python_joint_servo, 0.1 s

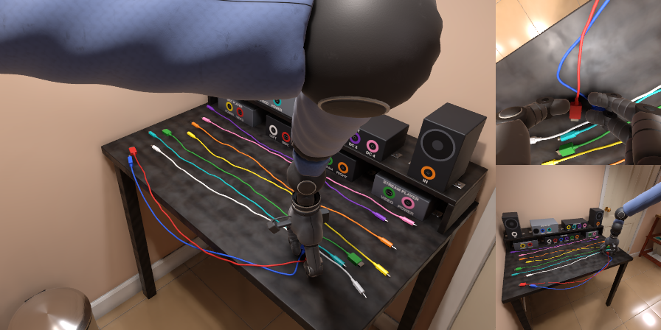R joints 80 110 -124 102 -44 -10 74, 221 -871 11, 4 -10 -99, 100 7 3, 25, tips 0 -25 159, 15 24 160, -15 23 160. Torso joints 829. Base. Camera -411 -650 775, 80 -10 -60, -12 -99 1
arm.servo_j([1.404, 1.929, -2.161, 1.780, -0.768, -0.177, 1.296])
arm.gripper.move(0.025)
arm.move_thumb(0.000, -0.025, 0.159)
arm.move_index(0.015, 0.024, 0.160)
arm.move_middle(-0.015, 0.023, 0.160)
torso.move(0.829)
base.move(0.000, 0.000, 0.000)

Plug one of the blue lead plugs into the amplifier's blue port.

arm.servo_j([1.403, 1.916, -2.160, 1.757, -0.784, -0.131, 1.286])
arm.gripper.move(0.030)
arm.move_index(0.015, 0.025, 0.160)
arm.move_middle(-0.015, 0.032, 0.165)
